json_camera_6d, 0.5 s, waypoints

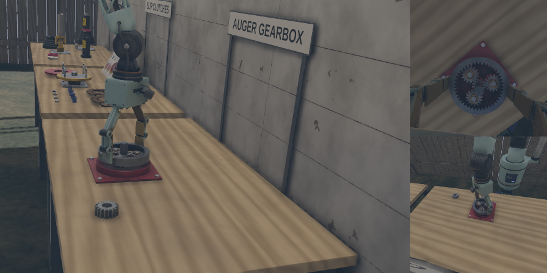R -254 53 1435, -10 95 29, -43 23 -87, 158. Camera 546, 10 -95 -29
{"arm": {"position": [-0.254, 0.053, 1.435], "rotation": [0.896, 0.213, -0.390, -0.434, 0.226, -0.872], "gripper": 0.158}}

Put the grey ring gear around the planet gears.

{"arm": {"position": [-0.256, 0.060, 1.437], "rotation": [0.896, 0.212, -0.391, -0.434, 0.226, -0.872], "gripper": 0.149}}
